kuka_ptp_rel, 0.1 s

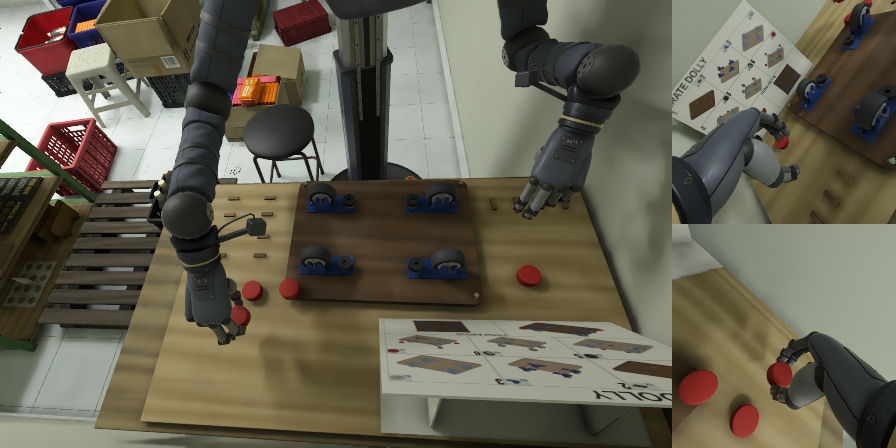R joints 15 35 1 84 30 -64 7, 570 -453 933, 0 0 -100, 98 -18 0, 34, tips 15 22 124, 24 70 125, 6 71 125, -10 41 57, -22 41 52. L joints 20 12 -13 105 33 -87 -21, 526 129 993, 0 0 -100, -73 69 0, 46, tips 16 -16 124, 24 -77 126, 6 -78 126, -10 -40 66, -21 -39 60. Torso joints 842. Camera 801 -253 1548, -51 4 -86, 25 96 -11

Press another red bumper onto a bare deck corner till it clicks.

R: PTP_REL {A1 -3.36, A2 -0.91, A3 1.21, A4 6.25, A5 -3.68, A6 -3.34, A7 5.63}
R: GRIP(19.3)
L: GRIP(46.5)
